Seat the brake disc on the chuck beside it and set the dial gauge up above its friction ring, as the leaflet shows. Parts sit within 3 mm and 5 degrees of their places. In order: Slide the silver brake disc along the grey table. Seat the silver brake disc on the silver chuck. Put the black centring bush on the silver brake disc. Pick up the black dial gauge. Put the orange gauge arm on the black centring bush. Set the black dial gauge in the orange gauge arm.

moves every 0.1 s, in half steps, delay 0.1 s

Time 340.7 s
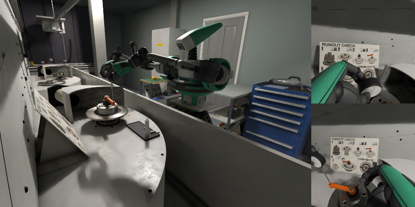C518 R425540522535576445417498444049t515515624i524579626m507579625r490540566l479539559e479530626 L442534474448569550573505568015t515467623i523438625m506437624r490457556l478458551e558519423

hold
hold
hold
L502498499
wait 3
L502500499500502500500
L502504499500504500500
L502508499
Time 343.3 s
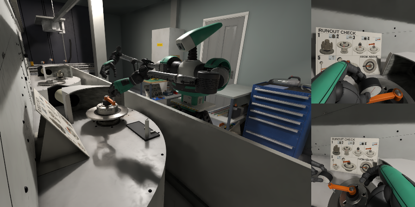C518 R425540522535576446417498444049t515515624i524579626m507579625r490540566l479539559e479530626 L443558474449569551574505567015t515467623i523438625m506437624r490457556l478458551e559531421

hold
hold
L500498500
hold
L500500500500502500500
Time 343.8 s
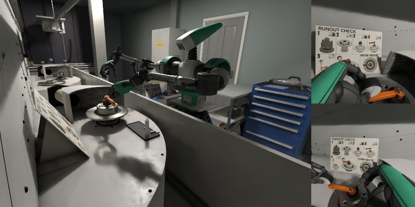C518 R425540522535576446417498444049t515515624i524579626m507579625r490540566l479539559e479530626 L443560474449569551574505567015t515467623i523438625m506437624r490457556l478458551e559532421

L498502501497504499500e500490500
L498504501
L501502502
L503506501
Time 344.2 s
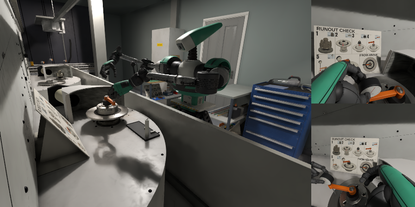C518 R425540522535576446417498444049t515515624i524579626m507579625r490540566l479539559e479530626 L442560474451570551575505566015t515467623i523438625m506437624r490457556l478458551e558531421

hold
L500502500
hold
Lm499512495
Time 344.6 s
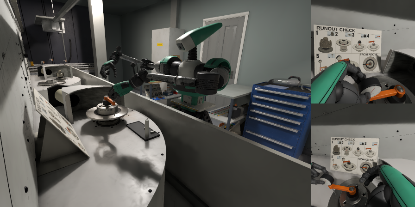C518 R425540522535576446417498444049t515515624i524579626m507579625r490540566l479539559e479530626 L442561474451570551575505566015t515467623i523438625m506437624r490457556l478458551e558531421

hold
Lt502480492i499511496m500509496
L500500500t501493498i500504499m500503499
Lt500501500i500499500m500499500
Lt500501500m500499500
Lt500501500i500498500m500498500
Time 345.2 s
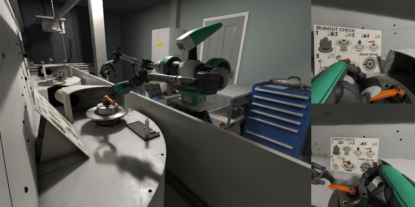C518 R425540522535576446417498444049t515515624i524579626m507579625r490540566l479539559e479530626 L442561474451570551575505566018t515469624i524436625m506436624r490457556l478458551e558532421

Lt500502500i500498500m500498500
Lt500507500i500494500m500494500r500501501l500501501
Lt500509500i500493500m500493500r500503503
Lt500507501m500495501r500502506l501502505
Lr500501504l501501503
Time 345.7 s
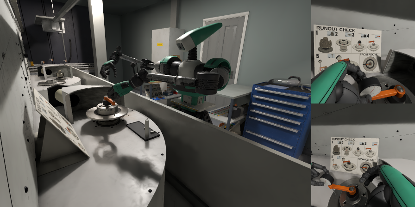C518 R425540522535576446417498444049t515515624i524579626m507579625r490540566l479539559e479530626 L442561474451570551575505566030t515475624i524431625m506430624r490459557l478459551e558532421

L502496499t500503501i500497501m500497501r500500503l501501506
L511484490t500503500i500497500m500497500r500500502l500501504
L524468477t500502500i500498500m500498500r500500502l500501504
L537446460t500506500i500494500m500494500r500500502
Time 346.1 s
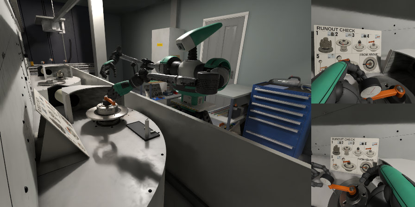C518 R425540522535576446417498444049t515515624i524579626m507579625r490540566l479539559e479530626 L443560473451570551575505566039t515480625i524426625m506426626r490460562l479460557e559531421

L548432450t500502500i500498500m500498500r500500502
L550430449t500506500i500494500m500494500r500500502
L545438457t500502500i500498500m500499500r500500502
R500500500 L531452468t500504500i500496500m500496500
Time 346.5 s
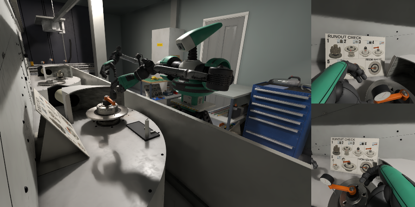C518 R425540522535576445417498444049t515515624i524579626m507579625r490540566l479539559e479530626 L452548464450570551575505566047t515484624i524422625m506422626r490460565l478461559e570526416

L520470478
L509484489i500498500
hold
Lt500501500
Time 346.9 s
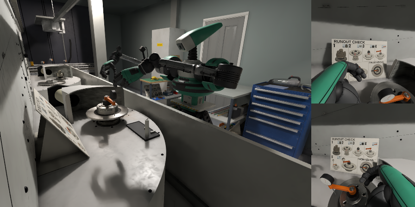C518 R425540522535576445417498444049t515515624i524579626m507579625r490540566l479539559e479530626 L457540459451570551575505566055t515488624i524418625m506418626r490460566l478461559e576523414

hold
hold
hold
hold
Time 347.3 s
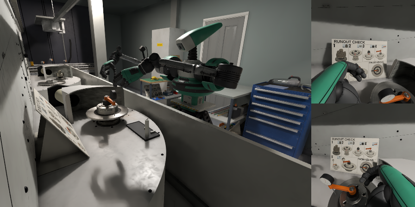C518 R425540522535576446417498444049t515515624i524579626m507579625r490540566l479539559e479530626 L457540459451570551575505566056t515489624i524418625m506418625r490460566l478461559e576523414

hold
hold
hold
hold
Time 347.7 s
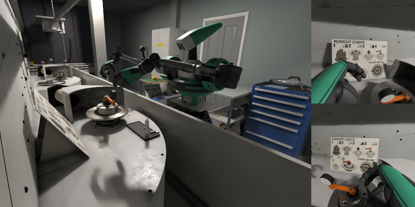C518 R425540522535576446417498444049t515515624i524579626m507579625r490540566l479539559e479530626 L457540459451570551575505566056t515489624i524418625m506418625r490460566l478461559e576523414

done
